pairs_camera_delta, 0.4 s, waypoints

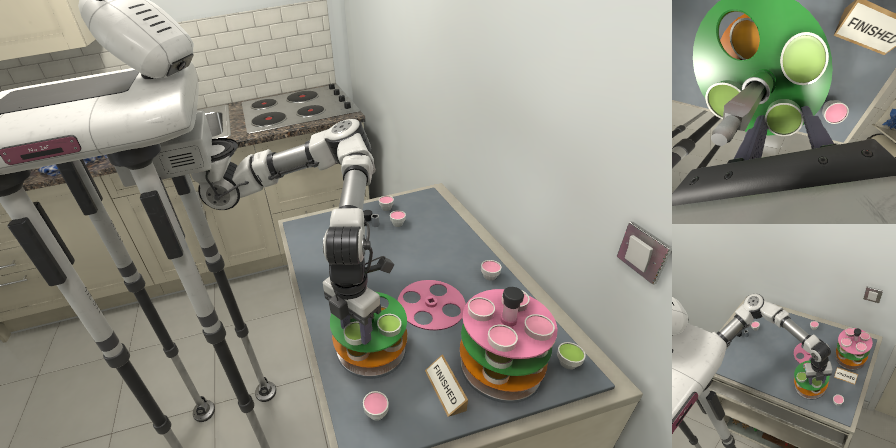R 40 218 854, 11 81 58, 69 35 -63, 49. Base. Camera 808, -11 -81 -58

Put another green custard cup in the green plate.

position x=+1 y=+4 z=+3 rotation rx=-0.1 ry=+0.0 rz=+0.0 grip=+14 | base forward=+0 left=+0 turn_left=+0.0
